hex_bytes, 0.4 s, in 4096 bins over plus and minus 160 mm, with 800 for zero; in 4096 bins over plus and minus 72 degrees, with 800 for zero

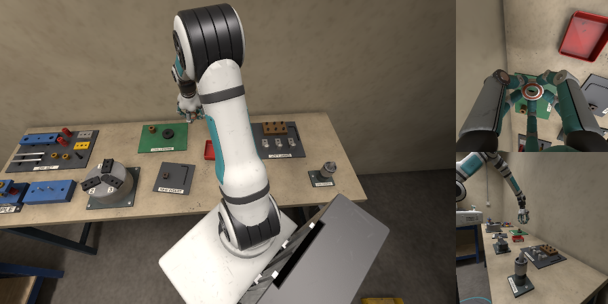R -159 680 672, -4 98 18, -70 11 -70, 37, tips 0 -25 146, 25 -8 145, 16 22 145, -16 22 146, -24 -8 145. Camera 842, 0 82 57, 100 0 0

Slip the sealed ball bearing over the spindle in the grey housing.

9CC40063F8C27028B7DC4800800800800800800800800800800800800800800800
